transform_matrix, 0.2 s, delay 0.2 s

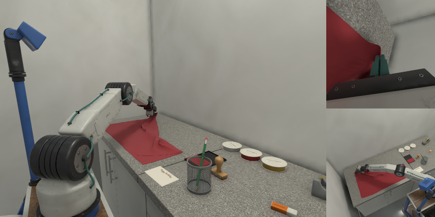R 915 717 47, 55 61 -57, 38 43 82, 2. Camera 222 -655 402, 49 85 -20, 86 -50 -3
matrix: -0.743 0.383 0.549 0.915 0.669 0.428 0.607 0.717 -0.003 0.819 -0.574 0.047; gripper: 0.002

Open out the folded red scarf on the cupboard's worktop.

matrix: -0.744 0.381 0.549 0.929 0.668 0.429 0.608 0.723 -0.004 0.819 -0.574 0.035; gripper: 0.026
